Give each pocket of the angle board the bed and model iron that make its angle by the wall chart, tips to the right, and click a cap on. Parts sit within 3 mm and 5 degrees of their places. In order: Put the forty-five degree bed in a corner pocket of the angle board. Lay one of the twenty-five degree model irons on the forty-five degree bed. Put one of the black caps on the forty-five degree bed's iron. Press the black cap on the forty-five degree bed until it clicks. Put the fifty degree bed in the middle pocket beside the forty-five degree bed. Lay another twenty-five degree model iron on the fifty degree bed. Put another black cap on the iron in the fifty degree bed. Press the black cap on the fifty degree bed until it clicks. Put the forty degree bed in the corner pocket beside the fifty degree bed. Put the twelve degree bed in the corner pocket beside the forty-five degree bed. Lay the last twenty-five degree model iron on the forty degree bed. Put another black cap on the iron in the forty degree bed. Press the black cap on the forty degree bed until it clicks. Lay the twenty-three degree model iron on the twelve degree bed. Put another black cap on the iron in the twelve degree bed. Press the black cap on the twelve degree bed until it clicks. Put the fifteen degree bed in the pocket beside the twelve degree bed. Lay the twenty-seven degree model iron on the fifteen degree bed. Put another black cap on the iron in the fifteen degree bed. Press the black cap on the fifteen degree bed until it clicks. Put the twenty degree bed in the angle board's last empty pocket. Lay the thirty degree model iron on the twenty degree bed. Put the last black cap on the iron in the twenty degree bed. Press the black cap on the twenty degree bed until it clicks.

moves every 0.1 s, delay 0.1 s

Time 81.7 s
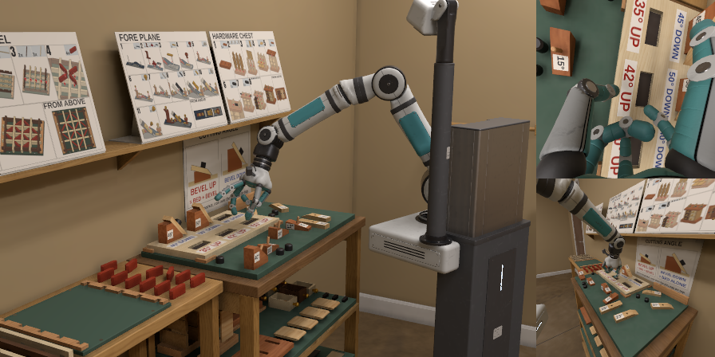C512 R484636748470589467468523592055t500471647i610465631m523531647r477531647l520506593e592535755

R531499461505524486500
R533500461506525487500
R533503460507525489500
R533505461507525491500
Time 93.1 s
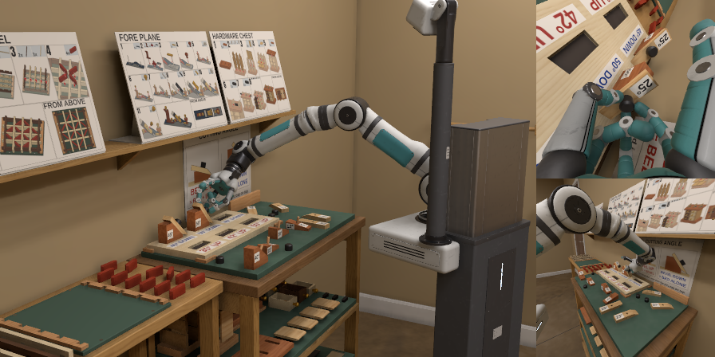C512 R450638772453563438420499559028t500479643i610465631m515518646r487518646l520506593e567561774

Rt500485502m499500500r499500500
Rt500488504m498499501r500499501
hold
Rt500498502
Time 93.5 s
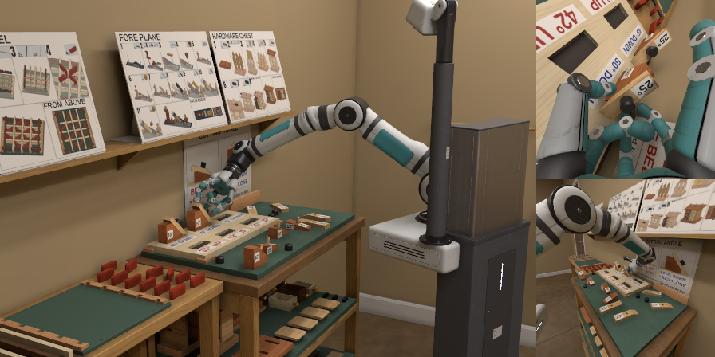C512 R450638772453563437420499559042t500463644i610465631m516520646r485521646l520506593e567561774

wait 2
R503495503
R506492507
R508490509
R509492508499500499500
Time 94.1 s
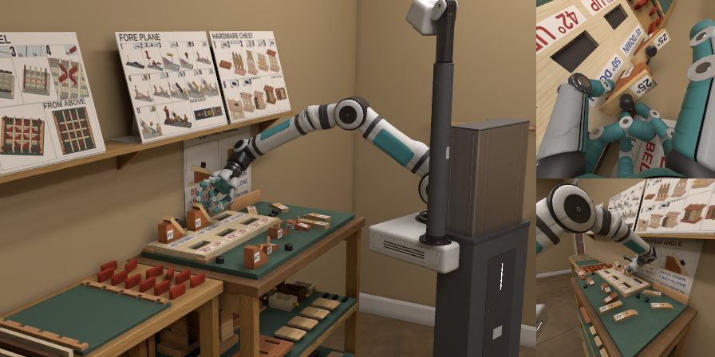C512 R451637773453563437420499559042t500461646i610465631m514520646r486520647l520506593e568560775

R513498504498498496500
R516505499497497493500
R510506497498497495500
R503505495
